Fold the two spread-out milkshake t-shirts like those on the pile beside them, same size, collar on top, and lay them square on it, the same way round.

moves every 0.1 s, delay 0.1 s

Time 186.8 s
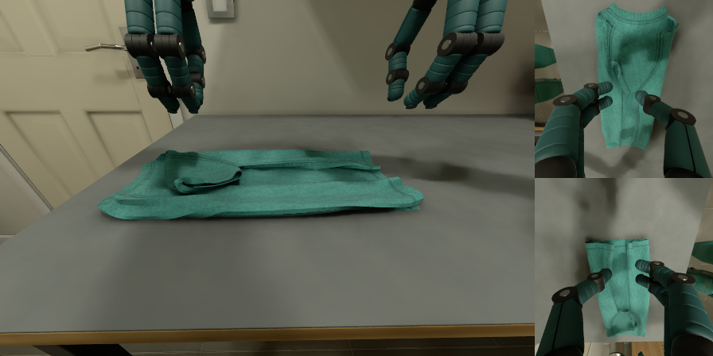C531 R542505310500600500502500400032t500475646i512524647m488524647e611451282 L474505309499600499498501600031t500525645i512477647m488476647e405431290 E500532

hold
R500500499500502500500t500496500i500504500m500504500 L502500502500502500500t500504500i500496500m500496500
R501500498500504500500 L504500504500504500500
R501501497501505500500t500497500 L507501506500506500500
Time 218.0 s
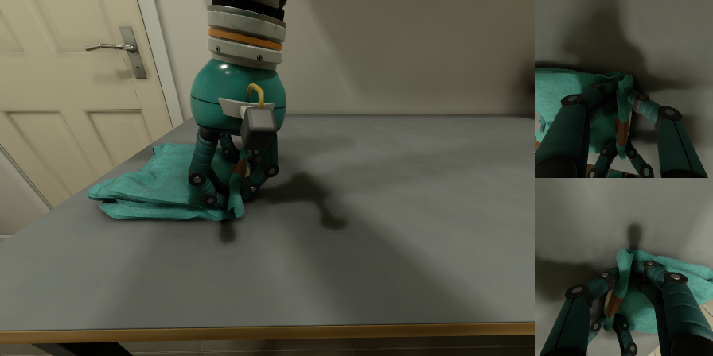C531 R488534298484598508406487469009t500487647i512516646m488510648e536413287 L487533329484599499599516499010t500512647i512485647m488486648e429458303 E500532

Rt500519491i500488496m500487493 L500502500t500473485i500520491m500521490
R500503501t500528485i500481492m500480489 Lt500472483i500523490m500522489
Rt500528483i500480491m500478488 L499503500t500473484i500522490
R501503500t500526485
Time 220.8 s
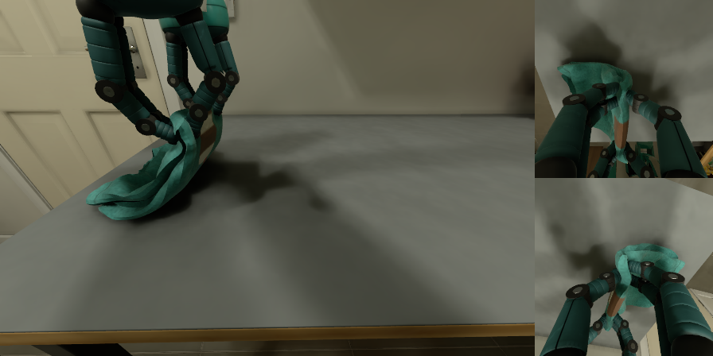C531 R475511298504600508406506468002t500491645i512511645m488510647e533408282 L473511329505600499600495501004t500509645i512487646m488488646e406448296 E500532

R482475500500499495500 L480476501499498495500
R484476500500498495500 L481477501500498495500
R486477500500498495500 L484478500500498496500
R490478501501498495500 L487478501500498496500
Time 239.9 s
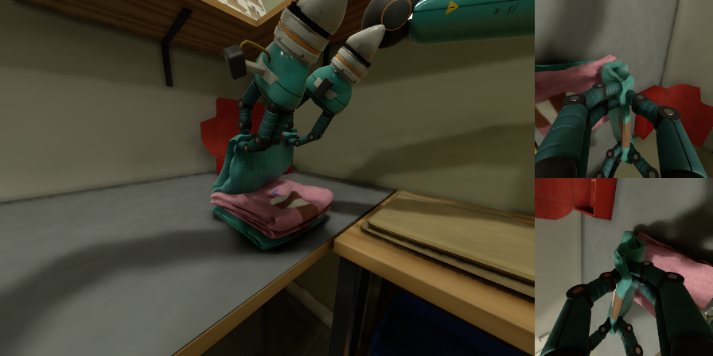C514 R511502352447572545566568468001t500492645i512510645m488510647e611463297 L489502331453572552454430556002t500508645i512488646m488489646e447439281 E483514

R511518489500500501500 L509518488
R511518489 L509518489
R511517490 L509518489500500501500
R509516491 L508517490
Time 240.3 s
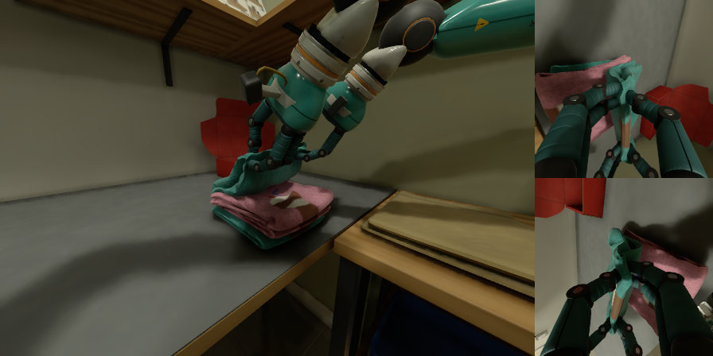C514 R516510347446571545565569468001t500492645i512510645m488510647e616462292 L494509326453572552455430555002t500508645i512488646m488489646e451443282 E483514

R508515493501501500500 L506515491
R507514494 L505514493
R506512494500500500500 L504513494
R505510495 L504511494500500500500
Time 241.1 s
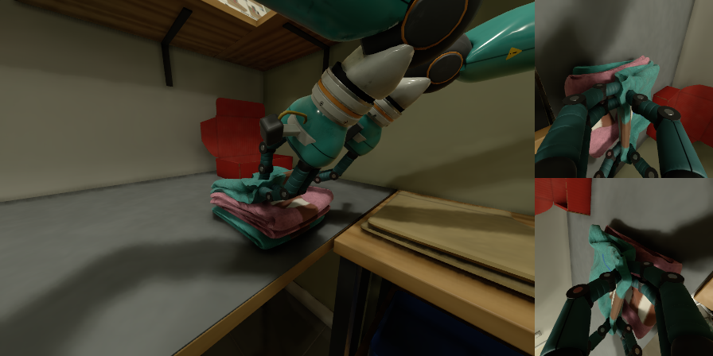C514 R520519342446571546565569469001t500492645i512510645m488510647e620463288 L498519322453571552455429555002t500508645i512488646m488489646e457450282 E483514

hold
hold
hold
hold
hold
hold
hold
L499500499
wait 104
R501500500 L500501498
R502501499
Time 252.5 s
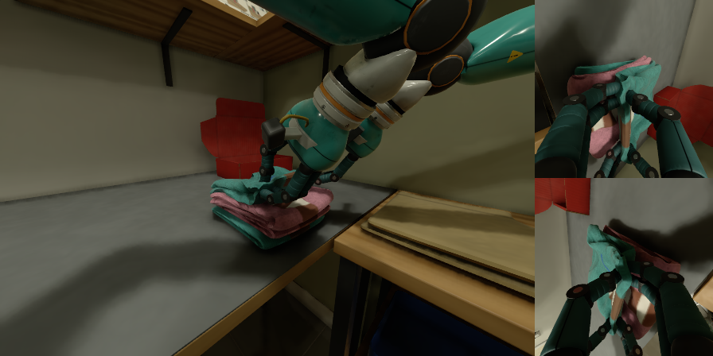C514 R521520342446571546565569469001t500492645i512510645m488510647e620463288 L498519321453571552455430555002t500508645i512488646m488489646e457450283 E483514

R503501498 L501501497
R504501497 L502502496
R504501497 L503502495
R504501497 L502502495500501501500
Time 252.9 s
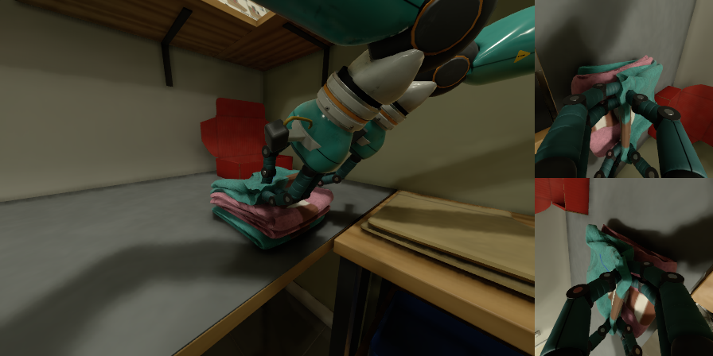C514 R522520341446571546565569469001t500492645i512510645m488510647e621463287 L499520320453571552455430555002t500508645i512488646m488489646e458450282 E483514

R504501497 L502502496
R504502497 L503502496
R504502497 L503502496
R505502497 L503502495
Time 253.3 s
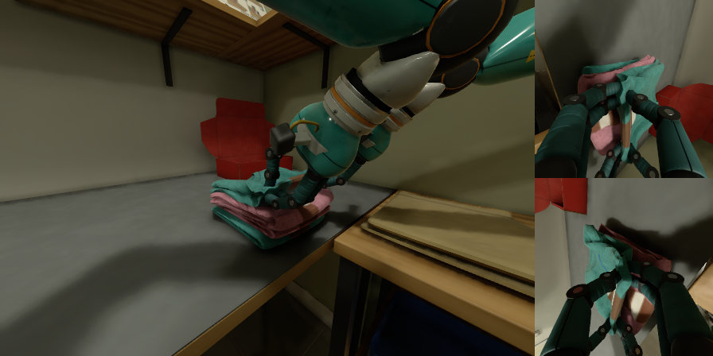C514 R523521340446571546565569469001t500492645i512510645m488510647e622462285 L501521319453570553456429555002t500508645i512488646m488489646e459451282 E483514

R505501497501500501500 L502502495
R504501497 L502502496
R503501498500501500500 L502501496
R502500499 L501501497
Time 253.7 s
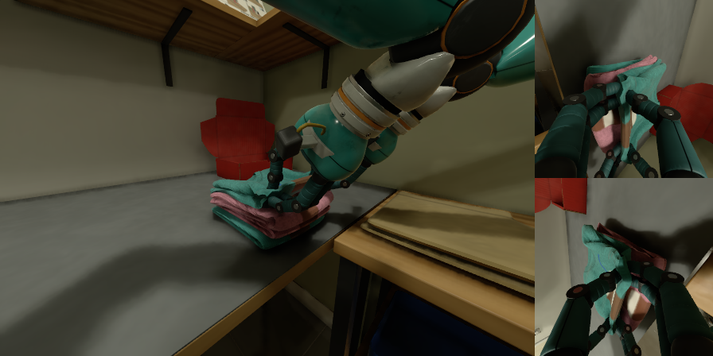C514 R524522339445570546564570470001t500492645i512510645m488510647e623460283 L502521318453570553456429555002t500508645i512488646m488489646e461451282 E483514

R502500500
hold
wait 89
R502499499499500499500t500524486 L501500498498500499500t500475485i500519491m500519491
R503499498498500498500t500513492i500493497m500488494 L502500497497500498500t500486491i500511495m500510495
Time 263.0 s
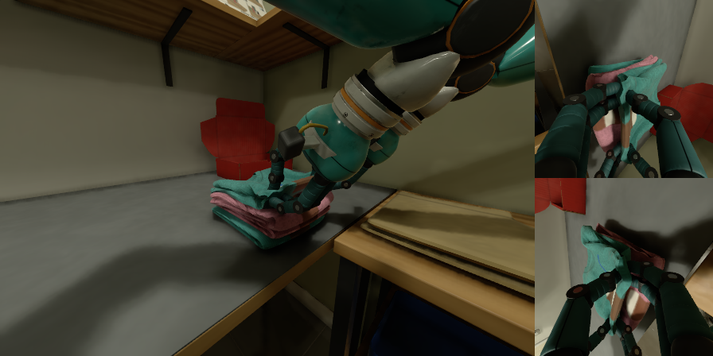C514 R525522338446570546565570469001t500492645i512510645m488510647e623460283 L502521317453570553456429555002t500508645i512488646m488489646e461452282 E483514

R503498498497500498500t500494499i500507501m500505499 L501500497497500497500t500506498i500496499m500495499
R502499498497500498500t500482501i500516502m500516500 L501500497497500497500t500518500i500486501m500485501
R502499498497501497500t500480501i500517502m500518500 L501499497496500497500t500520501i500484501m500483501
R502499498497500497500t500483501i500513501m500515500 L502499497t500518501i500487501m500486501
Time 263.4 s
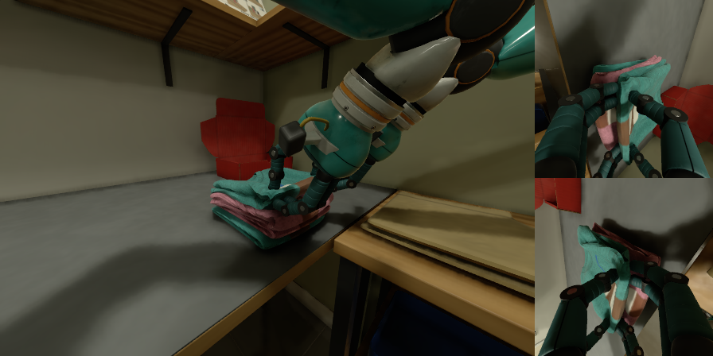C514 R526522337448574543567566467019t500482645i512519646m488517646e623459283 L503521316455574550453433557020t500518644i512481646m488482646e460452282 E483514

R501498498497500498500t500493500i500506500m500506500 L502499498497500498500t500507501i500495501m500494501
R502499497497500498500t500499500i500501500 L503499498497500497500t500501500m500499500
R502498497497500498500t500502500 L502499498497500497500t500498500
R502498498497500497500 L502499498497500497500i500501500
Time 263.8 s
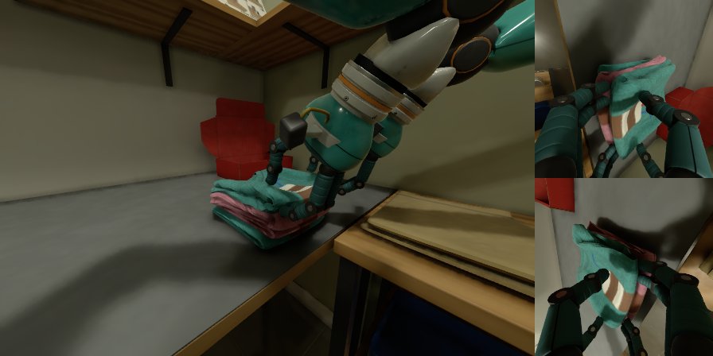C514 R527521336451577541569563464039t500471645i512527646m488527646e622459284 L504521315458578547451437560040t500529645i512473647m488472647e458451283 E483514

R502499498497500497500 L502499498497500497500
R501500498497500498500 L502499499498500498500
R501499499 L502500499499500499500
hold
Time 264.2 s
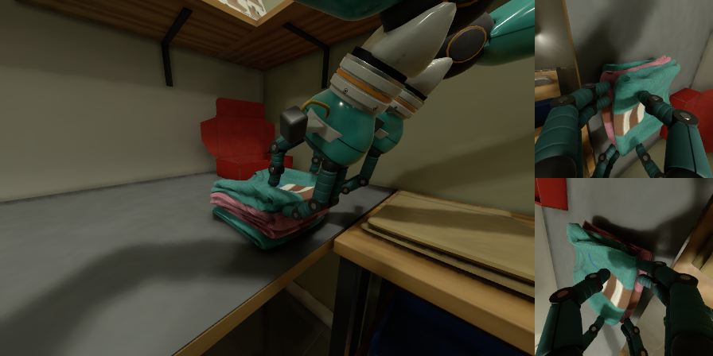C514 R528521335454581537571559461037t500472645i512526646m488527646e622458284 L505521314461581544448441562038t500528645i512473647m488473646e457452283 E483514

L500500500
hold
Rt500495500i500505500m500504500 L500499500t500504500i500495500m500496500
R501499498499500499500t500487500i500513500m500513500 L501498499499500499500t500513500i500487500m500487500
R503496497498500497500t500479500i500521500m500521500 L503496497497500498500t500521500i500479500m500479500
R504493496497500496500t500477500i500524500m500524500 L504493496496500496500t500523500i500476500m500476500
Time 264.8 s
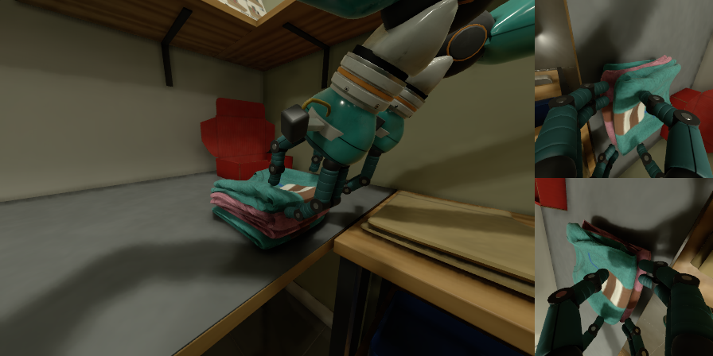C514 R528520335454581536572558461045t500468645i512530647m488530647e622458284 L505520314462582543448442563045t500532645i512469647m488469647e456451283 E483514

R504490496495500495500t500483500 L504490495495500495500m500483500
R502487498493500494500 L502486497494500494500t500509500
R500484499492500493500 L500483500493500493500
R499481501492500493500 L499481501492500493500
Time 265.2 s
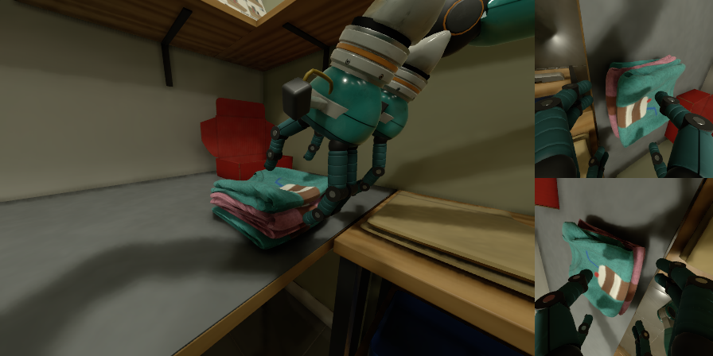C514 R530516334460587531576550457090t500446646i512553647m488553647e621457285 L507516312467587537444451567090t500554646i512447647m488447647e453450283 E483514

R498480502493500493500e487499516 L498480501492500493500e492497501
R498480502493500493500 L497480502493500493500e485492499
R498481502493500493500 L497481503493500493500e486493499
R496483503493500493500 L496482504493500494500
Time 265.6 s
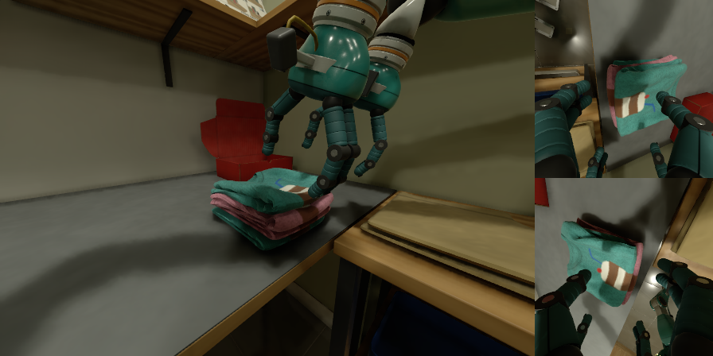C514 R529508334470593521580537453092t500445646i512554647m488554647e615457292 L506508313477593527440465572092t500555646i512446647m488446647e447448283 E483514

R494482506494500494500 L494482506494500494500
R492484509494500494500 L491484509494499494500
R489484512494500495500 L488484512494499495500
R486485514494500495500 L486485514495500495500
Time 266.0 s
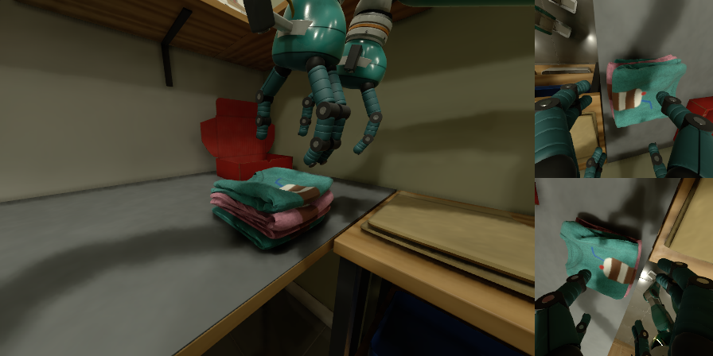C514 R527501337479597512583524450092t500445646i512554647m488554647e607458300 L504500315486597518437477574092t500555646i512446647m488446647e441446283 E483514

R484486516495500495500 L484486516495500495500
R483488516496500495500 L485488517495500496500
R485490515497500496500 L486489516496500497500
R489493512498500498500 L489492512498500497500
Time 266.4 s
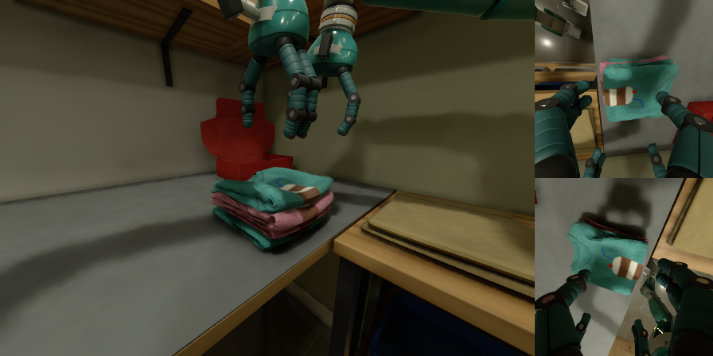C514 R521495343486599504585514449092t500445646i512554647m488554647e594458309 L498494321493599509435488575092t500555646i512446647m488446647e436446282 E483514

R492495508499500499500 L492495508499500498500
R496497504499500499500 L496498504
hold
hold
